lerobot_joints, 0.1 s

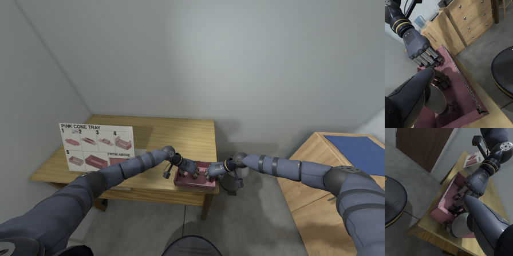R joints 61 37 -102 85 102 -33 -58, 452 -87 833, 0 1 -100, 1 100 1, 16, tips 15 36 123, 21 67 126, 4 66 125, -13 65 121, -28 63 109. L joints 42 27 -71 76 84 -52 -62, 468 52 817, 0 0 -100, 6 100 0, 45, tips 16 -17 124, 21 -77 125, 4 -76 125, -13 -78 121, -28 -80 109. Torso joints 826. Base. Camera 130 6 1541, 72 6 -70, 8 -100 0
{"right_j1.pos": 60.8, "right_j2.pos": 36.7, "right_j3.pos": -101.9, "right_j4.pos": 85.4, "right_j5.pos": 102.2, "right_j6.pos": -32.7, "right_j7.pos": -58.0, "right_grip.pos": 16, "right_thumb_x.pos": 15.5, "right_thumb_y.pos": 35.7, "right_thumb_z.pos": 123.0, "right_index_x.pos": 21.2, "right_index_y.pos": 66.6, "right_index_z.pos": 125.5, "right_middle_x.pos": 4.4, "right_middle_y.pos": 66.5, "right_middle_z.pos": 124.9, "right_ring_x.pos": -12.5, "right_ring_y.pos": 65.3, "right_ring_z.pos": 121.2, "right_little_x.pos": -27.9, "right_little_y.pos": 63.0, "right_little_z.pos": 109.3, "left_j1.pos": 41.8, "left_j2.pos": 27.4, "left_j3.pos": -70.9, "left_j4.pos": 76.0, "left_j5.pos": 83.9, "left_j6.pos": -52.5, "left_j7.pos": -62.5, "left_grip.pos": 46, "left_thumb_x.pos": 15.7, "left_thumb_y.pos": -16.9, "left_thumb_z.pos": 123.8, "left_index_x.pos": 21.2, "left_index_y.pos": -76.9, "left_index_z.pos": 124.7, "left_middle_x.pos": 4.1, "left_middle_y.pos": -76.1, "left_middle_z.pos": 124.7, "left_ring_x.pos": -12.5, "left_ring_y.pos": -77.6, "left_ring_z.pos": 121.2, "left_little_x.pos": -27.7, "left_little_y.pos": -79.8, "left_little_z.pos": 109.3, "t1.pos": 825.6, "forward.pos": 0.0, "left.pos": 0.0, "turn_left.pos": 0.0}

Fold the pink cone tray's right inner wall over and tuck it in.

{"right_j1.pos": 61.1, "right_j2.pos": 36.8, "right_j3.pos": -101.8, "right_j4.pos": 85.4, "right_j5.pos": 102.3, "right_j6.pos": -33.0, "right_j7.pos": -57.9, "right_grip.pos": 0, "right_thumb_x.pos": 18.5, "right_thumb_y.pos": 63.3, "right_thumb_z.pos": 110.5, "right_index_x.pos": 20.3, "right_index_y.pos": 47.6, "right_index_z.pos": 119.6, "right_middle_x.pos": 4.4, "right_middle_y.pos": 57.4, "right_middle_z.pos": 121.9, "right_ring_x.pos": -12.5, "right_ring_y.pos": 62.9, "right_ring_z.pos": 120.4, "right_little_x.pos": -27.8, "right_little_y.pos": 62.9, "right_little_z.pos": 109.3, "left_j1.pos": 41.1, "left_j2.pos": 27.0, "left_j3.pos": -70.9, "left_j4.pos": 74.5, "left_j5.pos": 84.3, "left_j6.pos": -52.0, "left_j7.pos": -64.0, "left_grip.pos": 42, "left_thumb_x.pos": 15.6, "left_thumb_y.pos": -20.7, "left_thumb_z.pos": 123.8, "left_index_x.pos": 21.1, "left_index_y.pos": -75.8, "left_index_z.pos": 124.9, "left_middle_x.pos": 4.0, "left_middle_y.pos": -76.5, "left_middle_z.pos": 124.9, "left_ring_x.pos": -12.5, "left_ring_y.pos": -77.7, "left_ring_z.pos": 121.2, "left_little_x.pos": -27.6, "left_little_y.pos": -80.0, "left_little_z.pos": 109.3, "t1.pos": 825.1, "forward.pos": 0.0, "left.pos": 0.0, "turn_left.pos": 0.0}
